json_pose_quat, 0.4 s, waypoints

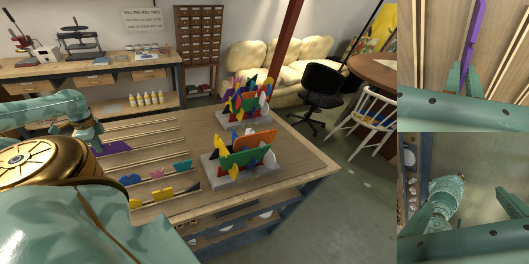R 354 -289 293, 0 0 -100, 0 -100 0, 110. L 126 643 67, 0 0 -100, 45 89 0, 11. Base. Head 46 41. Camera 118 61 522, 52 54 -66, 72 -69 0
{"right": {"position": [0.354, -0.289, 0.293], "rotation": [0.000, -1.000, 0.000, 0.000], "gripper": 0.110}, "left": {"position": [0.126, 0.643, 0.067], "rotation": [0.001, 0.230, 0.973, 0.001], "gripper": 0.011}, "base": [0.000, 0.000, 0.000], "head": [0.803, 0.715]}

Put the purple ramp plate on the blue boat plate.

{"right": {"position": [0.354, -0.290, 0.293]}, "left": {"position": [0.126, 0.643, 0.071], "rotation": [0.001, 0.237, 0.972, 0.001], "gripper": 0.000}, "base": [0.000, 0.000, -0.001]}
